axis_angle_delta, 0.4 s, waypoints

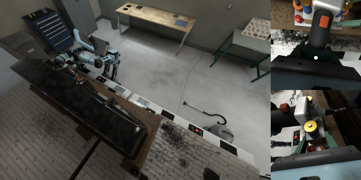R 621 -91 309, 0 78 -62, 100 0 0, 56. L 503 -19 342, 31 -4 -95, -13 -99 0, 70. Base. Camera 940 1163 1383, -44 -25 -87, -50 87 1

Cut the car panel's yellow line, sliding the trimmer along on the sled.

right position: 0.3 -2.2 -0.2; rotation: 0.04 -0.10 -0.99 0.7; gripper: 1.6
left position: 0.8 -1.8 0.0; rotation: -0.35 -0.79 0.50 0.2; gripper: 6.0
base: 0.0 0.0 0.0
